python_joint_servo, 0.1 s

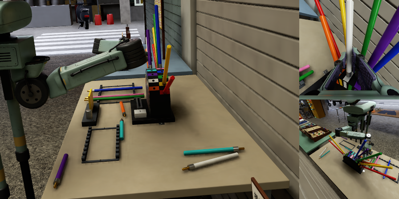R joints -2 105 -88 114 -146 91 60, 657 477 1033, 87 37 -32, 50 -67 55, 15. Torso joints 619. Base. Camera 536 -1195 1351, 7 95 -30, 100 -9 -4
arm.servo_j([-0.035, 1.841, -1.540, 1.998, -2.549, 1.589, 1.040])
arm.gripper.move(0.015)
torso.move(0.619)
base.move(0.000, 0.000, 0.000)

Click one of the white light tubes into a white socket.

arm.servo_j([-0.029, 1.830, -1.552, 1.999, -2.543, 1.601, 1.043])
arm.gripper.move(0.000)
base.move(0.000, 0.000, 0.001)
